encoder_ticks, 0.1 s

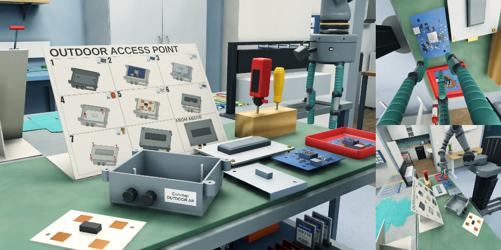R joints -4 32 18 133 -9 33 24, 454 -115 108, 1 -1 -100, 87 50 0, 51. Torso joints 800. Camera -75 696 314, 77 -59 -24, -60 -80 1
1999,2416,2253,3558,1947,2428,2319,51,800

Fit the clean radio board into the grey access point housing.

1941,2421,2269,3604,1972,2361,2383,52,800
